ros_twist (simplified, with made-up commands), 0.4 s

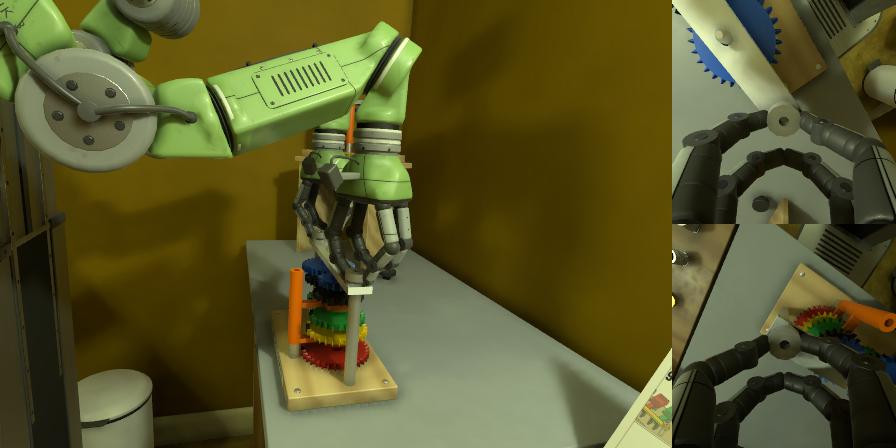R 353 -157 179, 0 0 -100, -47 88 1, 20, tips 18 -17 145, 18 19 145, -18 4 141, -18 -5 141. L 368 81 178, 0 0 -100, -75 66 0, 20, tips 18 18 145, 18 -19 146, -18 -4 140, -18 5 140. Base. Camera 146 -605 335, 33 92 -20, 94 -33 5

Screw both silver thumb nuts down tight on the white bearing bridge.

right_twist: {linear: {x: -0.001, y: -0.037, z: -0.001}, angular: {x: 0.00, y: 0.01, z: -2.11}}
right_gripper: {position: 0.005}
right_thumb: {thumb_x: 0.000, thumb_y: 0.000, thumb_z: 0.000}
right_index: {index_x: 0.000, index_y: 0.000, index_z: 0.000}
right_middle: {middle_x: 0.000, middle_y: 0.000, middle_z: 0.000}
right_ring: {ring_x: 0.000, ring_y: 0.000, ring_z: 0.000}
left_twist: {linear: {x: 0.012, y: -0.035, z: 0.000}, angular: {x: 0.01, y: 0.00, z: -2.03}}
left_gripper: {position: 0.005}
left_thumb: {thumb_x: 0.000, thumb_y: 0.000, thumb_z: 0.000}
left_index: {index_x: 0.000, index_y: 0.000, index_z: 0.000}
left_middle: {middle_x: 0.000, middle_y: 0.000, middle_z: 0.000}
left_ring: {ring_x: 0.000, ring_y: 0.000, ring_z: 0.000}
cmd_vel: {linear: {x: 0.000, y: 0.000}, angular: {z: 0.000}}
